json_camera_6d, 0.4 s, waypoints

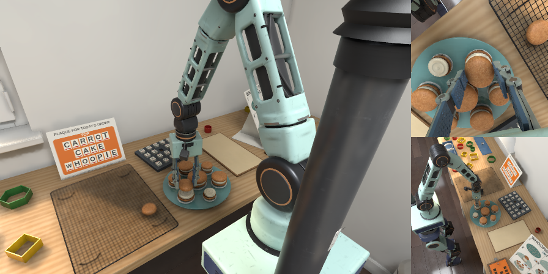R -69 153 840, -4 86 51, -96 11 -27, 50. Base. Camera 647, 3 -86 -50
{"arm": {"position": [-0.069, 0.153, 0.840], "rotation": [0.284, 0.498, -0.819, -0.958, 0.109, -0.266], "gripper": 0.050}, "base": [0.000, 0.000, 0.000]}

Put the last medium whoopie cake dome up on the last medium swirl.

{"arm": {"position": [-0.069, 0.176, 0.853], "rotation": [0.284, 0.498, -0.819, -0.958, 0.109, -0.266], "gripper": 0.048}, "base": [0.000, 0.000, 0.000]}
